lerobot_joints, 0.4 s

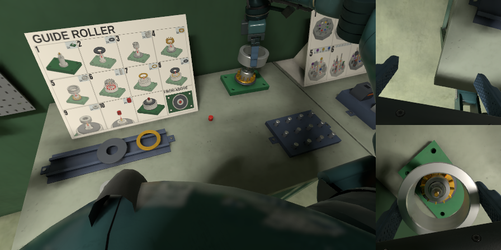R joints 103 35 -119 44 -76 90 -54, 589 -415 134, -11 -16 -98, -87 50 1, 99. L joints 104 91 -97 133 -85 96 -138, 300 352 145, 0 0 -100, 0 -100 0, 110. Torso joints 395. Base. Head -17 52. Camera 103 -23 466, 59 -18 -78, -29 -96 0
{"right_j1.pos": 102.6, "right_j2.pos": 34.6, "right_j3.pos": -118.8, "right_j4.pos": 44.0, "right_j5.pos": -76.0, "right_j6.pos": 90.1, "right_j7.pos": -54.3, "right_grip.pos": 90, "left_j1.pos": 104.3, "left_j2.pos": 90.7, "left_j3.pos": -96.5, "left_j4.pos": 132.9, "left_j5.pos": -84.8, "left_j6.pos": 95.8, "left_j7.pos": -137.5, "left_grip.pos": 100, "t1.pos": 394.7, "forward.pos": 0.0, "left.pos": 0.0, "turn_left.pos": 0.0, "pan.pos": -17.1, "tilt.pos": 51.6}

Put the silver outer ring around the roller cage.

{"right_j1.pos": 102.3, "right_j2.pos": 33.7, "right_j3.pos": -118.7, "right_j4.pos": 42.3, "right_j5.pos": -76.3, "right_j6.pos": 90.1, "right_j7.pos": -55.1, "right_grip.pos": 83, "left_j1.pos": 104.3, "left_j2.pos": 91.0, "left_j3.pos": -96.5, "left_j4.pos": 133.0, "left_j5.pos": -84.8, "left_j6.pos": 95.7, "left_j7.pos": -137.7, "left_grip.pos": 100, "t1.pos": 395.0, "forward.pos": -0.2, "left.pos": 0.1, "turn_left.pos": 0.0, "pan.pos": -17.1, "tilt.pos": 51.6}
